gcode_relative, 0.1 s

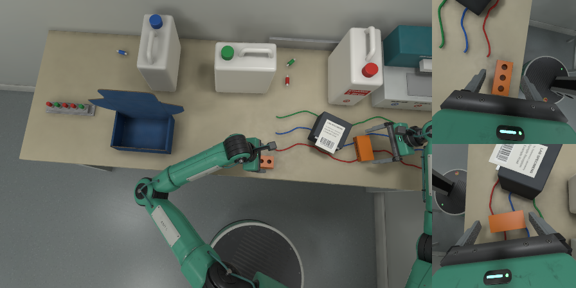R 730 -60 900, -28 42 -86, 84 54 -1, 110. L 496 286 899, 20 -48 -86, -92 -40 1, 80. Base. Camera 296 360 1883, 17 11 -98, 46 -89 -2

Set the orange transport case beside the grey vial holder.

T1 G91 G1 X0.4 Y0.7 Z-10.6
T2 G91 G1 X0.0 Y-0.5 Z-10.3 A0.0 B0.0 C-0.2 S80.0
